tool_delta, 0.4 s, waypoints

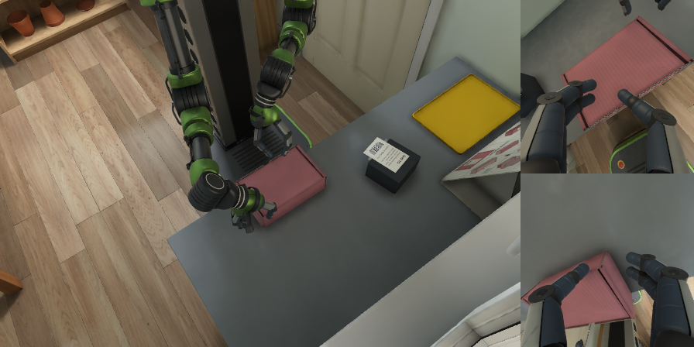R -104 1035 471, 13 99 4, -97 13 -18, 52, tips 0 -35 145, 12 35 147, -12 34 147. L -42 998 672, 24 74 -63, -94 34 4, 31, tips 0 24 146, 12 -23 147, -12 -25 147. Base. Camera 1845, -8 86 51, 100 9 0

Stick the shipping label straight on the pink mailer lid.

R476503464488519454500t500501500i500500500m500500500 L437392512532489554495t500499500i500501500m500503500 B500500500
